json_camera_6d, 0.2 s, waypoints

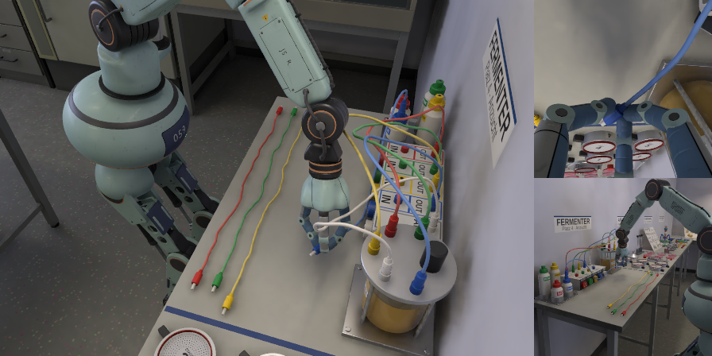R 114 132 838, 4 93 37, 75 21 -62, 7, tips 0 -18 145, 5 6 141, -6 6 143. Base. Camera 756, -1 -72 -69
{"arm": {"position": [0.114, 0.132, 0.838], "rotation": [0.655, -0.304, 0.692, 0.754, 0.210, -0.622], "gripper": 0.007, "thumb": [0.000, -0.018, 0.145], "index": [0.005, 0.006, 0.141], "middle": [-0.006, 0.006, 0.143]}, "base": [0.000, 0.000, 0.000]}

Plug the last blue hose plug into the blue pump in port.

{"arm": {"position": [0.135, 0.127, 0.838], "rotation": [0.714, -0.343, 0.611, 0.679, 0.122, -0.724], "gripper": 0.000, "thumb": [0.000, 0.002, 0.135], "index": [-0.010, -0.006, 0.129], "middle": [0.012, -0.007, 0.128]}, "base": [0.000, 0.000, 0.000]}
